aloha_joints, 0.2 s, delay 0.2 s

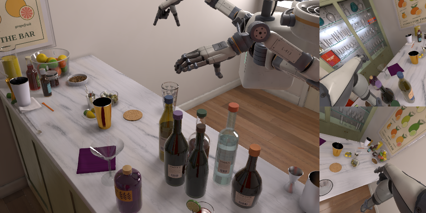R joints 110 53 -75 105 80 -94 51, 466 -185 417, 0 0 -100, 100 0 0, 72, tips 15 -12 123, 15 106 124, 6 44 75, -10 40 66, -22 39 59. L joints 87 122 -50 122 101 -66 27, 318 408 436, 34 -10 -93, -91 -30 -30, 96, tips 15 31 110, 21 -126 110, 4 -129 110, -13 -128 108, -30 -122 87. Torso joints 738. Camera 361 1308 870, 8 -84 -53, -100 -9 0
[1.522, 2.129, -0.878, 2.138, 1.761, -1.145, 0.471, 1.00, 0.015, 0.031, 0.110, 0.021, -0.126, 0.110, 0.004, -0.129, 0.110, -0.013, -0.128, 0.108, -0.030, -0.122, 0.087, 1.916, 0.923, -1.310, 1.837, 1.403, -1.635, 0.885, 0.75, 0.015, -0.012, 0.123, 0.015, 0.106, 0.124, 0.006, 0.044, 0.075, -0.010, 0.040, 0.066, -0.022, 0.039, 0.059, 0.738]

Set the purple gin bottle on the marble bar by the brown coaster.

[1.617, 2.244, -1.130, 2.085, 1.655, -0.833, 0.524, 1.00, 0.015, 0.031, 0.111, 0.021, -0.123, 0.112, 0.004, -0.126, 0.112, -0.013, -0.125, 0.110, -0.029, -0.121, 0.089, 1.916, 0.923, -1.310, 1.837, 1.402, -1.635, 0.885, 0.75, 0.015, -0.012, 0.123, 0.015, 0.106, 0.124, 0.006, 0.043, 0.075, -0.010, 0.041, 0.066, -0.021, 0.039, 0.059, 0.738]
